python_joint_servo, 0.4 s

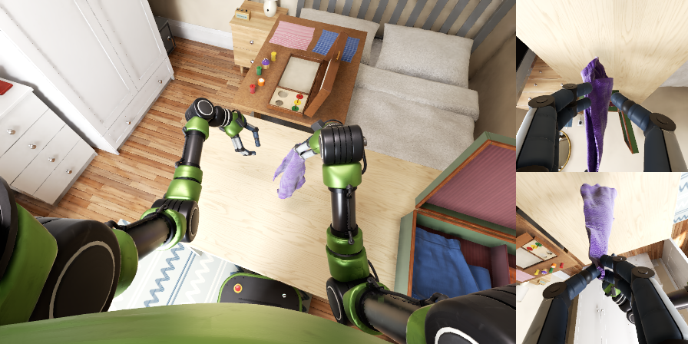R joints -19 3 132 -16 -89 -124, 510 -62 427, 26 40 -88, -84 54 0, 0, tips 0 -9 146, 12 6 148, -12 6 147. L joints 5 20 76 52 -74 162, 591 94 271, -27 -62 -74, 91 -41 0, 26, tips 0 21 144, 12 -21 145, -12 -22 145. Torso joints 842. Base. Head 8 62. Camera 98 10 1029, 46 7 -88, 14 -99 0
right.servo_j([-0.335, 0.050, 2.297, -0.287, -1.551, -2.167])
right.gripper.move(0.000)
right.move_thumb(0.000, -0.009, 0.146)
right.move_index(0.012, 0.006, 0.148)
right.move_middle(-0.012, 0.006, 0.147)
left.servo_j([0.079, 0.342, 1.319, 0.914, -1.298, 2.833])
left.gripper.move(0.026)
left.move_thumb(0.000, 0.021, 0.144)
left.move_index(0.012, -0.021, 0.145)
left.move_middle(-0.012, -0.022, 0.145)
torso.move(0.842)
base.move(0.000, 0.000, 0.000)
head.move(0.141, 1.083)

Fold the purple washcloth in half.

right.servo_j([-0.377, 0.045, 2.285, -0.425, -1.563, -1.990])
right.move_thumb(0.000, 0.022, 0.126)
right.move_index(0.012, -0.021, 0.133)
right.move_middle(-0.012, -0.019, 0.133)
left.servo_j([0.070, 0.324, 1.297, 0.942, -1.217, 2.851])
left.gripper.move(0.032)
left.move_thumb(0.000, 0.025, 0.145)
left.move_index(0.012, -0.024, 0.146)
left.move_middle(-0.012, -0.023, 0.146)
